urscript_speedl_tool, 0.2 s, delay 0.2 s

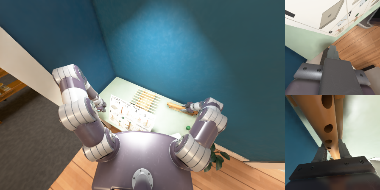R 416 895 451, -41 86 32, -36 17 -92, 38. L -335 758 359, 0 100 0, 17 0 -99, 0. Base. Camera 928, 0 82 57, 100 0 0

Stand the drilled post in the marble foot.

speedl(in_tool([-0.065, -0.021, -0.117, 0.00, 0.00, 0.00]), a=5) # right
rq_move(179) # right
speedl(in_tool([0.000, 0.000, 0.000, 0.00, 0.00, 0.00]), a=5) # left
rq_move(254) # left
set_base([0.000, 0.000, 0.00])
